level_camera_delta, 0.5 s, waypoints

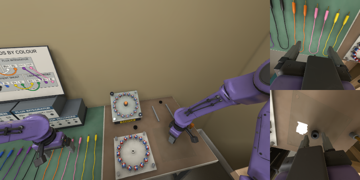R 231 612 316, -1 100 0, 75 0 66, 46. L -347 531 210, 0 100 0, 98 0 20, 94. Base. Camera 653, 0 62 79, 100 0 0

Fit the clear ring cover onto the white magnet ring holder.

R500522500 L500499500500502500500 B500500500
